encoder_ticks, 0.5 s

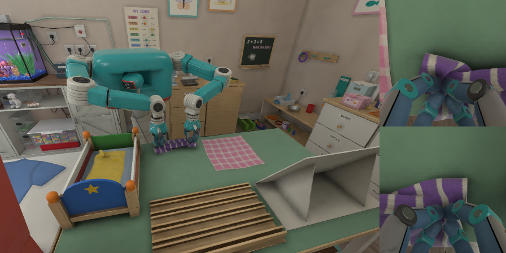R joints 87 18 -87 84 -93 76 50, 419 6 36, -1 0 -100, -84 -55 1, 2, tips 0 -8 122, 9 0 122, 0 8 123, -10 0 123. L joints 71 47 -76 100 -101 80 10, 452 172 34, 0 0 -100, 54 -84 -1, 0, tips 0 8 123, 10 0 123, 0 -6 123, -12 0 121. Torso joints 390. Base. Camera 1118 -178 546, -78 39 -50, 44 90 3
3037,2252,1056,3002,986,2908,2617,2,0,-8,122,9,0,122,0,8,123,-10,0,123,2859,2584,1181,3183,904,2956,2163,0,0,8,123,10,0,123,0,-6,123,-12,0,121,390,0,0,2048

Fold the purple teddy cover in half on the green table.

3023,2233,1059,2868,1000,2903,2498,0,0,7,113,-11,0,108,0,-18,106,14,0,106,2875,2512,1182,3021,916,2947,2073,0,0,-9,112,-15,0,106,0,17,106,6,0,109,390,0,0,2048
